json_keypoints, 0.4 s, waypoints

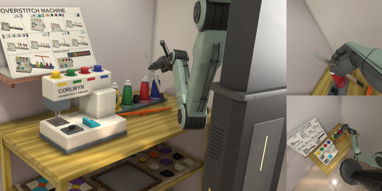R 698 -199 220, 78 35 -51, 41 -91 0, 10, tips 19 41 148, 31 70 150, 9 70 151, -13 52 67. Base. Camera -704 752 615, 80 -51 -31, -52 -85 6
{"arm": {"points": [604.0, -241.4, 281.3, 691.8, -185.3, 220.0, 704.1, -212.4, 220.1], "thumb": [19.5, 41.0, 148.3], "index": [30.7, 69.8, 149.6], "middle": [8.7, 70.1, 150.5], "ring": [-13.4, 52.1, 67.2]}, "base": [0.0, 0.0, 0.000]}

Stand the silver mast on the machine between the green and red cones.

{"arm": {"points": [608.0, -169.0, 276.0, 721.9, -131.1, 266.0, 726.6, -150.5, 265.9], "thumb": [22.6, 69.3, 136.9], "index": [28.2, 55.9, 144.1], "middle": [6.9, 54.5, 142.9], "ring": [-13.4, 52.2, 67.2]}, "base": [0.1, 0.0, 0.000]}
